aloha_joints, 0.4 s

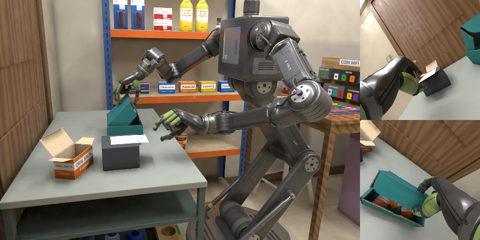R joints 50 27 -57 110 21 -88 61, 519 -75 133, 10 5 -99, 99 -1 10, 50, tips 15 14 124, 23 79 125, 7 79 125, -10 40 65, -21 40 59. L joints 11 60 -65 120 -70 -67 115, 435 246 91, 83 2 -55, -55 -2 -84, 16, tips 15 -25 125, 15 -68 126, 7 -44 74, -10 -40 66, -21 -39 60. Torso joints 423. Base. Camera 593 1127 372, -24 -94 -26, -97 24 2
[0.184, 1.052, -1.138, 2.097, -1.214, -1.171, 2.002, 0.17, 0.015, -0.025, 0.125, 0.015, -0.068, 0.126, 0.007, -0.044, 0.074, -0.010, -0.040, 0.066, -0.021, -0.039, 0.060, 0.867, 0.473, -0.997, 1.918, 0.370, -1.540, 1.069, 0.52, 0.015, 0.014, 0.124, 0.023, 0.079, 0.125, 0.007, 0.079, 0.125, -0.010, 0.040, 0.065, -0.021, 0.040, 0.059, 0.423, 0.000, 0.000, 0.000]

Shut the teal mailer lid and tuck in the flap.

[0.180, 1.040, -1.141, 2.075, -1.245, -1.176, 2.021, 0.14, 0.015, -0.026, 0.125, 0.015, -0.067, 0.126, 0.007, -0.044, 0.074, -0.011, -0.040, 0.066, -0.021, -0.039, 0.060, 0.851, 0.477, -1.003, 1.921, 0.359, -1.531, 1.075, 0.32, 0.016, 0.023, 0.123, 0.023, 0.076, 0.125, 0.006, 0.075, 0.125, -0.010, 0.041, 0.063, -0.021, 0.040, 0.057, 0.423, 0.000, 0.000, 0.000]
